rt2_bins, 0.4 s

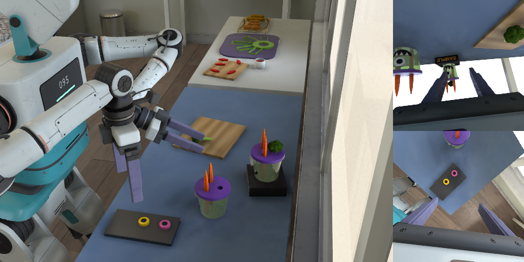R 407 -209 219, 1 -1 -100, 63 -78 1, 116. L 487 140 115, 87 18 -46, -21 98 -1, 62. Base. Camera 779 -937 841, -23 82 -52, 97 25 -3

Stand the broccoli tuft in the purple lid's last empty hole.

0 128 128 128 128 128 128 24 111 198 113 127 133 154 131 128 128 128
